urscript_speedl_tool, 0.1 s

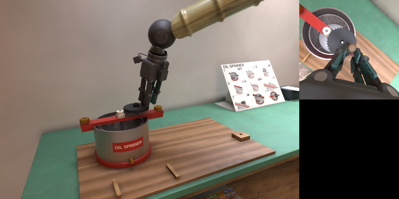R -15 190 682, -24 94 25, 73 0 69, 21. Camera 410, -1 28 96, 100 5 0

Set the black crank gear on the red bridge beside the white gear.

speedl(in_tool([-0.010, -0.004, 0.026, 0.00, 0.00, 0.00]), a=5)
rq_move(233)
